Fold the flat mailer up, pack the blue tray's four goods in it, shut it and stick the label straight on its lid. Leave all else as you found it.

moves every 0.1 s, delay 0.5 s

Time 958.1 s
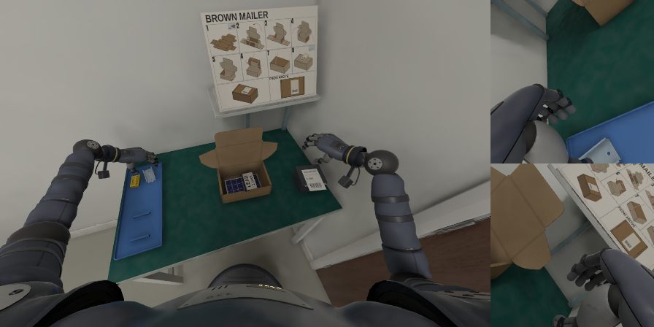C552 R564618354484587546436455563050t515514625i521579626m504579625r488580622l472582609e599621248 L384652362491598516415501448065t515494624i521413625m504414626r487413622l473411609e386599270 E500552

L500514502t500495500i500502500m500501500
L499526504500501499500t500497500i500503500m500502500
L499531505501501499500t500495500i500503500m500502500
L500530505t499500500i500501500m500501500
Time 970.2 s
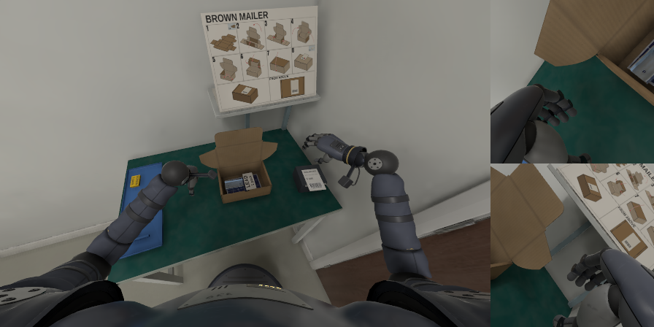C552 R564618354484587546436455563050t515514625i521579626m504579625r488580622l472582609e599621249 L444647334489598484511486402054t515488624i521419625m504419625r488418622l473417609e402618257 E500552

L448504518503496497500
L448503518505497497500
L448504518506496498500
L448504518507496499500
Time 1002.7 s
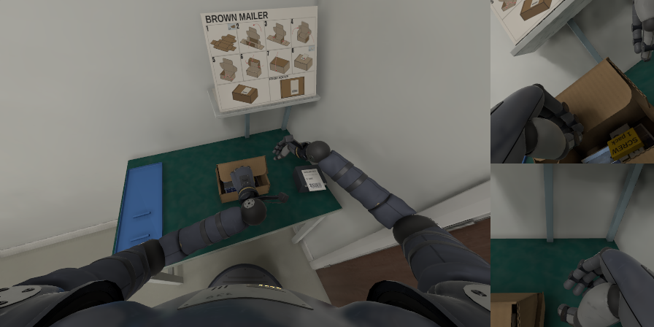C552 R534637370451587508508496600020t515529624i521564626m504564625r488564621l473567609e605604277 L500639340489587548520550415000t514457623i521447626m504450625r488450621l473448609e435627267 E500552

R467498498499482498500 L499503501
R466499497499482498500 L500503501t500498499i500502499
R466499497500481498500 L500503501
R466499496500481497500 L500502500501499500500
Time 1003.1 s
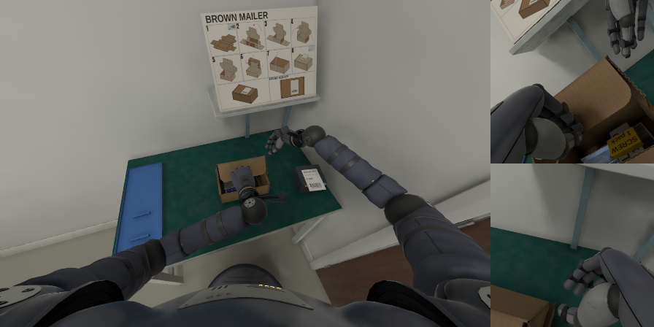C552 R526634374455589494480497598020t515529624i521564626m504564625r488564621l473567609e601598288 L500639340488587548520549415000t514457623i521447626m504450625r488450621l473448609e436627267 E500552

R466498496500481497500 L500503500502499500500
R472504494500482497500 L500503500503499500500t500499499
R483515491500482496500 L500503500505499500500
R493520487500482496500 L500509500505500501500i500501500e497501499
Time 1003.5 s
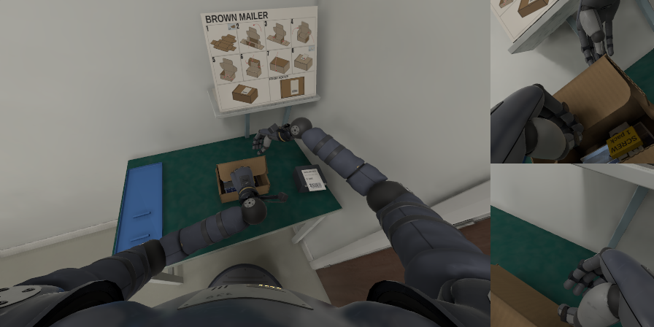C552 R512633372461590481454499589020t515529624i521564626m504564625r488564621l473567609e592596296 L500640340488587548520549415000t514457623i521448625m504450625r488450621l473448609e436627267 E500552

R499519483499481497500 L501521499504501502500i500501500e496501498
R501515482501481498500 L500526499505501503500e497501496
R501513484504482501500 L499521501507501504500
R501511486507484503500t501495501 L499514501509501504500
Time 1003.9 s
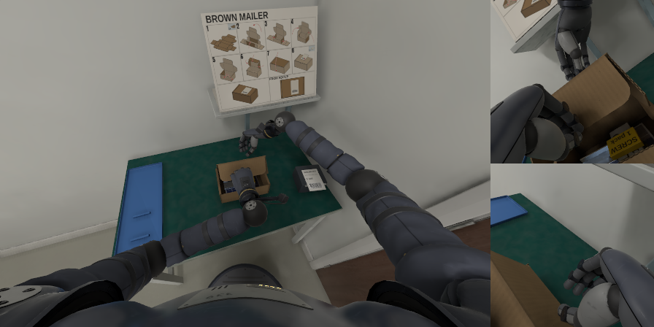C552 R500634369472591471431501572020t515529624i521564626m504564625r488564621l473567609e580594303 L500641340487585551521552417000t514457623i521448625m504450625r488450621l473448609e436627266 E500552

R502510487509485505500 L500509500508501503500
R503510488510486507500t501493502 L501506498506502502500m500498500
R503511489510487508500t502492502 L501505497
R503512489511488509500t502491502 L501502493499501499500
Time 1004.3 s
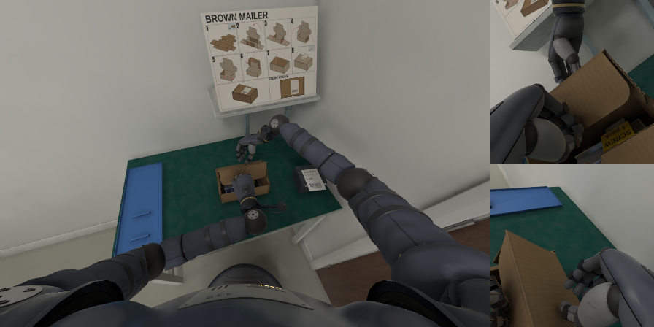C552 R499640363484593466413503550016t514533624i521564626m504564625r488564621l473567609e574594304 L500649340485581557518559422000t514458623i521449625m504452625r488449621l473448609e435628265 E500552

R504514490511490509500t502491502 L502498487496500497500i500502500
R504515490510493508500t502491502 L501494482495500497500m500498501
R504515491509495507500t502490502 L497490478496499497500
R504513493509496506500 L490486476496497498500t500498500i499502499e490502490
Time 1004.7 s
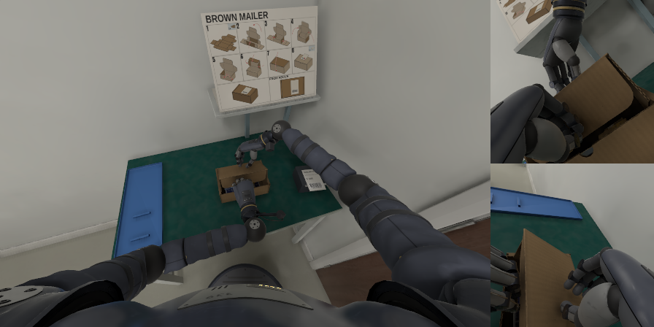C552 R500643359482595476405490529015t514534623i521564626m504564625r488564621l473567609e576597302 L500653339483574566514568428000t515458623i522448625m504453624r488449621l473448609e434628263 E500552

R504512495508498505500 L480482478498495499500
R503511496506499504500 L480485485499495500500
R502511497505499502500 L490493494i500502499
R502509498504499501500t500495501 L498498499
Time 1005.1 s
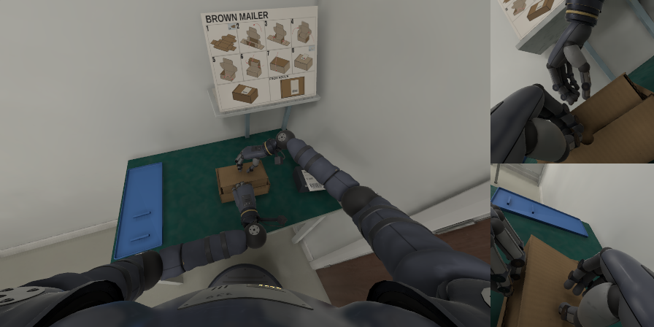C552 R500648355472595488404474513019t515530624i521564626m504564625r488564621l473567609e579603296 L500652333486577562516563424000t514458623i522448626m504451625r488449621l473448609e434629260 E500552

R502508498504499501500t500496501
R502505499 Lt501498499
R501505499501500500500t499497501
hold
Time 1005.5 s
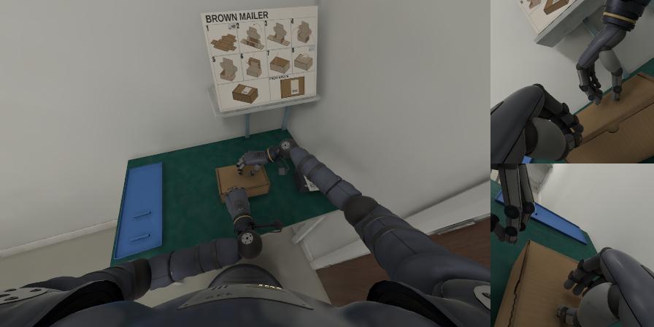C552 R501652354466594497406466506022t516527625i521564626m504564625r488564621l473567609e581608291 L494646325484579559522561424000t514458623i521448626m504450625r488449621l473448609e429630256 E500552

Rt499496500
Rt499497500
hold
R500502500501502500500t498494500i500503500m500503501r500503500l500503500
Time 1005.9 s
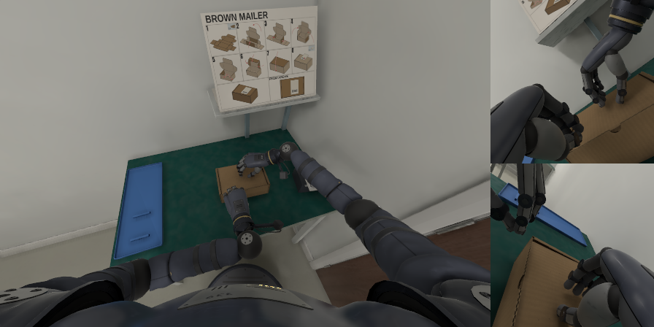C552 R501653353465594501406465503021t516528625i521564626m504564625r488564621l473567609e581609290 L493646325483579559522561424000t515457623i521448626m504450625r488449621l473448609e428630256 E500552

R501495499504507502500t498493500e514503489
R504487496507513505500e525506479
R517486488508516506500t500499500
R530492479508517505500t501503500
R537496473507518504500t501504500
R538497470506518504500 L500500501499501500500
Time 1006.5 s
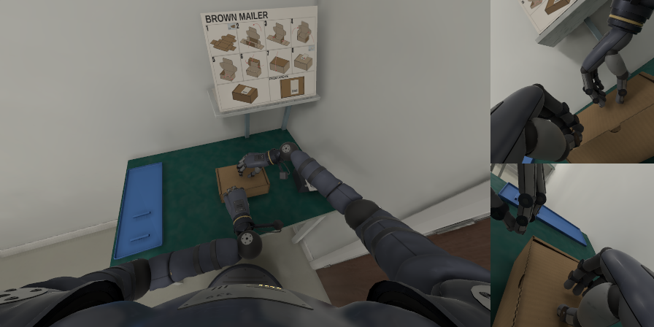C552 R501653353465594502406465503022t516528624i521565626m504564625r488565621l473568609e582609289 L493646324483579559522561424000t515457623i521448626m504450625r488449621l473448609e428630255 E500552

R536498468506517505500 L496500507494503503500
R534498468507517505500 L492499514488506506500
R534498470507517505500 L490498517485508507500
R535498471507517506500 L489498516485510507500
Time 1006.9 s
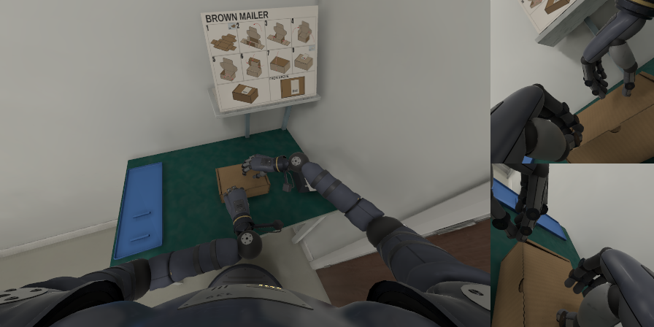C552 R507649349461590520411458519029t515523625i521567626m504567626r488567621l473570609e596612275 L493646324483579559522561424000t515457623i521448626m504450625r488449621l473448609e428630255 E500552

R536498474507517506500 L489498515486511506500e484489519
R537499477507516505500 L489499515486511506500
R537501482507517505500 L489499516487512506500
R537503485507517505500 L490499516487513505500
